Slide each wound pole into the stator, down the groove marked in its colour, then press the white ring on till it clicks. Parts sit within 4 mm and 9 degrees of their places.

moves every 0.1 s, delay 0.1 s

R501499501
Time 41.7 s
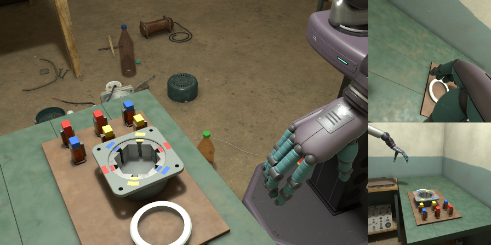C541 R545612343500600500406500465096t515488623i521606624m504606625r487607622l472604602e620530423

Rm500498500
Ri498500500m500481499r500489501l500498501
Ri496500500m500456485r500458494l502476507
Ri495500500m502445462r502437467l506446496
R500499502m502459456r503450448l507439468
Ri498500500m502483469l505462455
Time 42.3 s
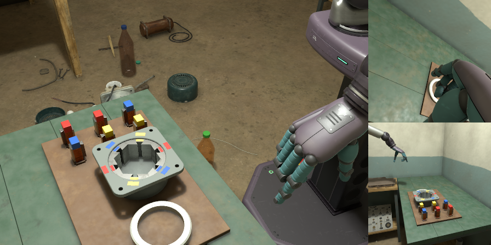C541 R545612343500600500406500465076t515488623i517605624m505552599r488550602l476562605e620530423

Rl501489465
Rm500499494l500500486
Rt500501500i500499500m500500496r500500495l500501494
R495500505t500512501i500489501
R485502511t500514501i500488501
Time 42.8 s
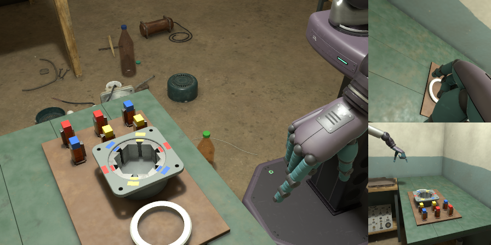C541 R545612343500600500406500465070t515489623i516604624m506544575r490540568l478539561e620530423

R471506520500499500500t500515501i500485501
R458509529500498500500t500513500i500486500
R449510534t500513500i500487500
R446511537500498500500t500508500i500494500m500500499l500500499
R445511537499498500500t501526496i501477496m500500497r500500498l501500498
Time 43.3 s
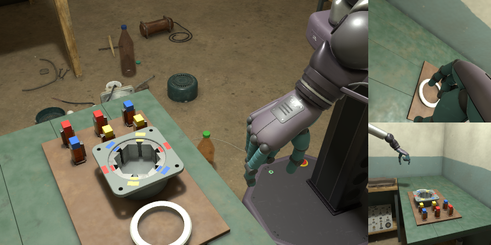C541 R529615353500600500407500464036t515512624i516581625m506544575r490540566l478539560e612528424

R445511537499498500500t500503500i500497500m500499500r500501500l501500500
R445511537499498500500t501513498i501486498m500500499r500501499l500500499
R445511537500498500500t499490501i499509501m500500502r500500501l500500501
R445511537500498501500i499507501
R445511537500498501500m500500501
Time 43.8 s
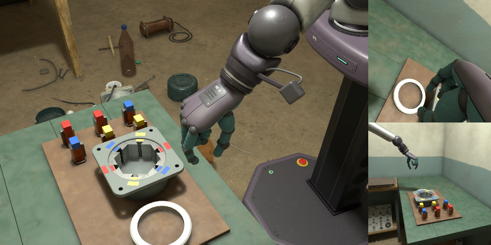C541 R504621369500600500408500460021t515522624i516571625m506543574r490540566l479539559e593526428

R445511537
R445511537499498500500
R445511537500498500500
R445511537500498500500
R445511536500498500500
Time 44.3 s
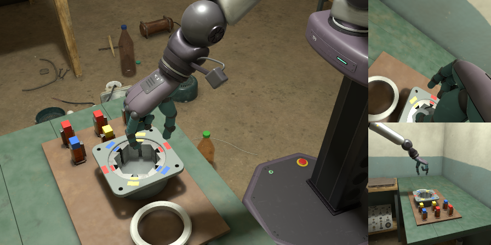C541 R479626385500600500409500458030t515516624i515577626m506543574r490540566l479539560e572529436

R445511537499498500500
R445512537499498501500
R445513537499498501500
R446516536
R447520536500498500500
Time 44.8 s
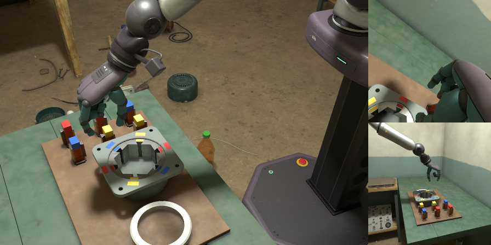C541 R454632401500600500411500455030t515516624i515577626m506543574r490540566l479539560e551539447

R448524535500498500500
R450527533
R458526529499498501500
R468521523
R480513515
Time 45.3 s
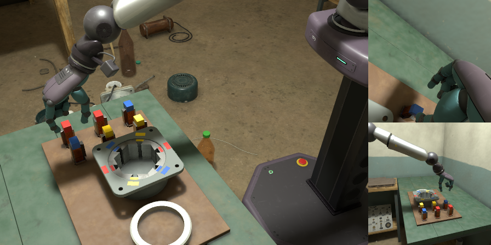C541 R432644415501600500412501452030t515516624i515577626m506543574r490540566l479539560e534558457

R491506508
hold
R500499501
hold
hold
hold
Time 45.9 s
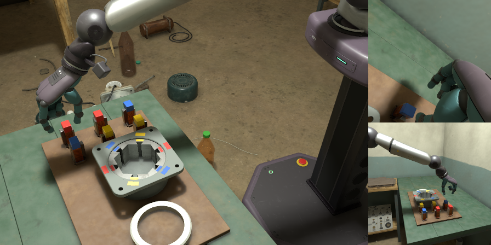C541 R428646418500600500412500452030t515516624i515577626m506543574r490540566l479539560e530565459

hold
hold
R502498501
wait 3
R501501501t500502500i500499500
R504510502t500506500i500495500
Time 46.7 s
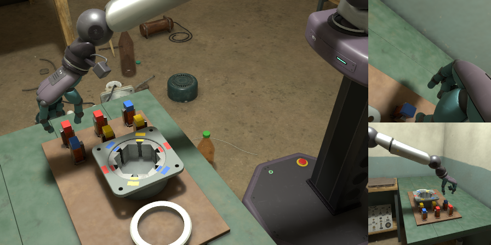C541 R428646418500600500412500452030t515516624i515577626m506543574r490540566l479539560e531565459

R507520503
R508525504500501500500i500495500
R507523504t500503500i500494500
R505521503t500503500
R504520502t500503500i500494500
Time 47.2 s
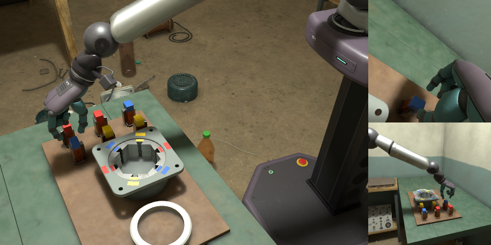C541 R430655419500600500412500452020t515522624i515570626m506543574r490540566l479539560e530566460

R502516501t500503500i500494500
R501510501t500503500i500494500
Rt500504500i500494500
Rt500504500i500494500
Rt500504500i500494500
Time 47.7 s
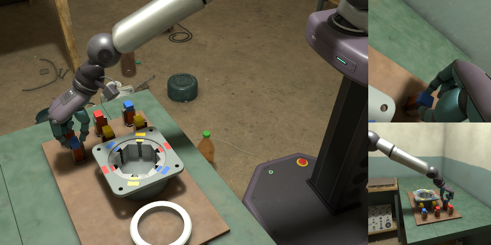C541 R430660419500600500412500453011t515527624i515562626m506543574r490540566l479539560e529569460

Rt500504500i500497499
Rt500504499i501494498r500500499
Rt501510497i502488496m500500497r500500497l500500498
Rt501516495i503482493l501500497
Rt501517495m500500497r500500497
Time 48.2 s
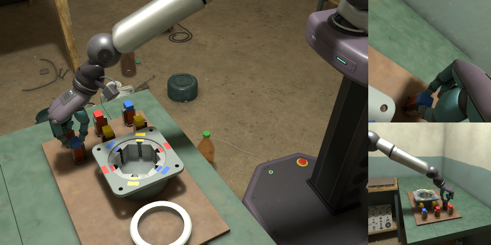C541 R430660419500600500412500452008t515528624i516559626m506544573r490540565l479539559e529569460

R501495501t501518495i503482494m500500497r500500497l501501497
R501489501500501500500t502518495i503483494m500500497r500500497
R501477501500505500500m500500497r500500497l500500498
R502465500500510500500m500500497r500500497l500500498
R504454499500516500500
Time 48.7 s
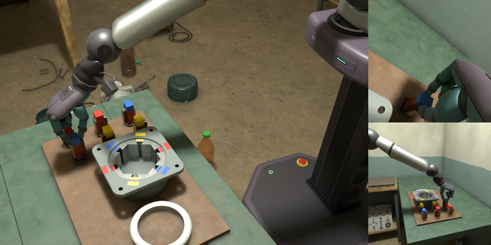C541 R431656419500600500410500455007t515529624i516558626m506544568r491540560l479540555e530567459

R507450498500520500500m500500497r500501498l500501498
R518456494500523500500
R530466489501523500500m500500497r499501498l500501498
R541479485501523500500e544476449
R546489483501523500500
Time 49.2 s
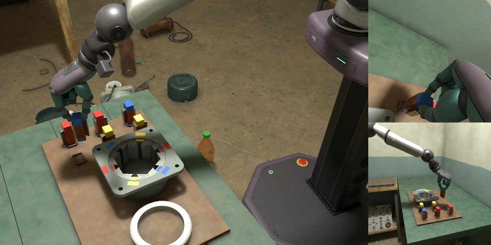C541 R438638416500600500401500486007t515529624i516558626m506544564r490541557l479541552e542552446

R549497482500524500500m500501499r500502499l500501499
R549499482500523500500
R550500483500523500500
R550499483501523499500
R550499482501523499500
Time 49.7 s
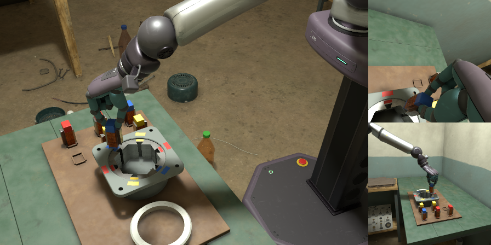C541 R459637408499600499402500521008t515529624i516558626m506545563r490542556l478542551e563547425

R548501483501523500500
R540505486501520500500
R531509490501516500500
R518508495500510499500
hold
